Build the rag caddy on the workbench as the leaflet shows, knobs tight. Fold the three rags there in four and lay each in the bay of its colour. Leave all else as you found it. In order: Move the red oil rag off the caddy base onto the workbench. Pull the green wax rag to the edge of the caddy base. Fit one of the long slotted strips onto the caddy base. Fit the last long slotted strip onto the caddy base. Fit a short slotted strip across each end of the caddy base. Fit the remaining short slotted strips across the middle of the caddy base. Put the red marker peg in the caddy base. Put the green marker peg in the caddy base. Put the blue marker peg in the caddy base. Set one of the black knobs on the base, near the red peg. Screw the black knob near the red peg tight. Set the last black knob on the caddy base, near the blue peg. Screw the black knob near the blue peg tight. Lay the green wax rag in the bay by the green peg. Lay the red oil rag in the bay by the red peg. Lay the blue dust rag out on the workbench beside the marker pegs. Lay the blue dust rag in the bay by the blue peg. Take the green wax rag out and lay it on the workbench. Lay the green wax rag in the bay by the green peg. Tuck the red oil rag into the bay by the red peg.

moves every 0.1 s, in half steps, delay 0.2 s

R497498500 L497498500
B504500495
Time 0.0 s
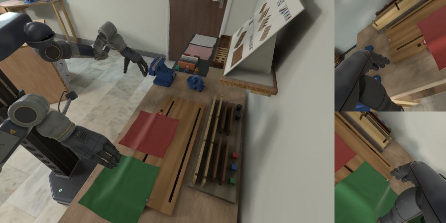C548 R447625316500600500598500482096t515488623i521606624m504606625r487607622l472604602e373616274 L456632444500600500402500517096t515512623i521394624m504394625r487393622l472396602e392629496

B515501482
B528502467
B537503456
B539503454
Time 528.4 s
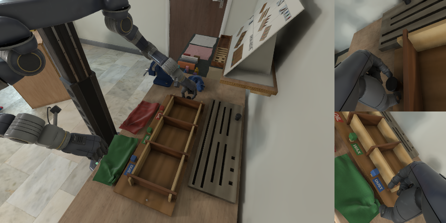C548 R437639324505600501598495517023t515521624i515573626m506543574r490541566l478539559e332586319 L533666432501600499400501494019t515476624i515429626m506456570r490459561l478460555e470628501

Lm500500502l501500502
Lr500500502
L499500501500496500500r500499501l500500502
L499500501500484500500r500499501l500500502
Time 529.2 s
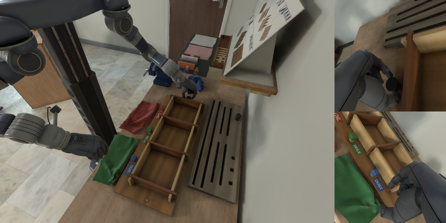C548 R437639324505600501598495517023t515521624i515573626m506543574r490541566l478539559e332586319 L533666432501600500403501477018t515476624i515430625m506456574r490460566l478461559e471631495

L499500501
hold
hold
hold
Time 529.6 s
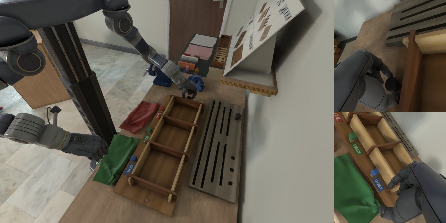C548 R437639324505600501598495517023t515521624i515573626m506543574r490541566l478539559e332586319 L533666432501600500403501475018t515476624i515430625m506456574r490460566l478461559e471631494

hold
Lt500495500i500506500
hold
Lt500495500i500501500
Lt500499500i500504499
Lt500494498i501509498m500500499r500500499l501500499
Lt501489497i502514497m500500497r500500497l501500497
Lt501487497i502515496
Lt501488497m500500497r500500497l501500497
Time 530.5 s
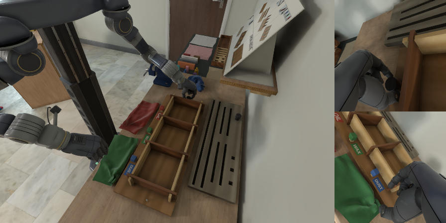C548 R437639324505600501598495517023t515521624i515573626m506543574r490541566l478539559e332586319 L533666432501600500403501475012t515472624i515433626m507456572r490460565l479461558e471631494

Lm500500497r500500497
Lm500500497l500500498
Lm500500497r500500497l500500498
hold
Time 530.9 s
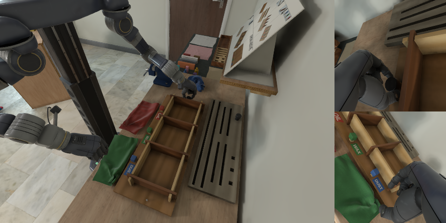C548 R437639324505600501598495517023t515521624i515573626m506543574r490541566l478539559e332586319 L533666432501600500403501475012t515472624i515433626m507456569r490460561l479460555e471631494

Lm500500497r500499497l500499498
hold
Lm500500497l500499498
Lm500499498r500499499
L499498501
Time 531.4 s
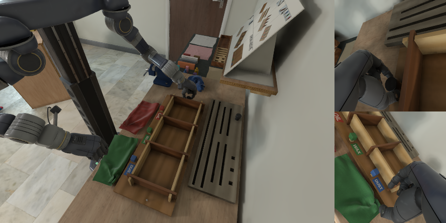C548 R437639324505600501598495517023t515521624i515573626m506543574r490541566l478539559e332586319 L533666432501600500403501475012t515472624i515433626m507456564r490459557l478459552e471631494

hold
Lr499499499l500499500
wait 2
L499498501499502499500
L499498501499510499500
L499498501500518500500
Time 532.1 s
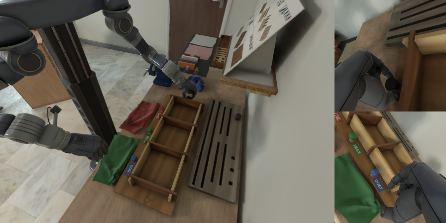C548 R437639324505600501598495517023t515521624i515573626m506543574r490541566l478539559e332586319 L533666432501600500403501476013t515472624i515433626m507455563r490458556l478458551e471631495

L499498501500520500500
L497498500500520500500
L499498499500520500500
L499498499500522500500
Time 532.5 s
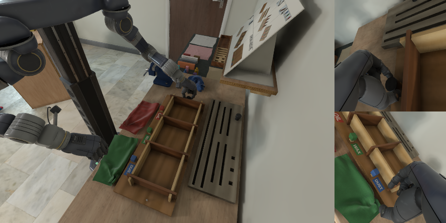C548 R437639324505600501598495517023t515521624i515573626m506543574r490541566l478539559e332586319 L533666432501600499401501488013t517472624i515433625m507455563r490458556l478458551e470629499

L497498500500522500500t497488496r500499499
L499498501499522499500
L499498501499520499500
L499498501500514500500
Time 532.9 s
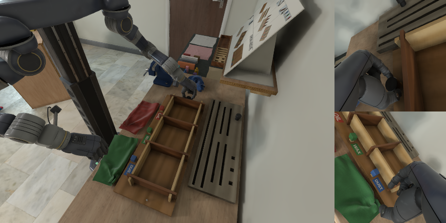C548 R437639324505600501598495517023t515521624i515573626m506543574r490541566l478539559e332586319 L533666432501600499400501504012t518472624i515433625m507455563r490457556l478458551e469627503

L499498501500508500500
L499498501500506500500t495489497
L499498504500508500500
L499498504500508500500
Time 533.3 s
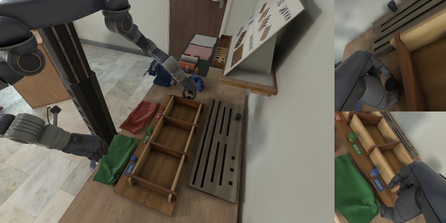C548 R437639324505600501598495517023t515521624i515573626m506543574r490541566l478539559e332586319 L533666431501600499401501513012t518472624i515434625m507455563r490457556l478458551e469625505

L499498501500508500500
L499498501500508500500
L499498504500506500500
L499498504500506500500t493489497
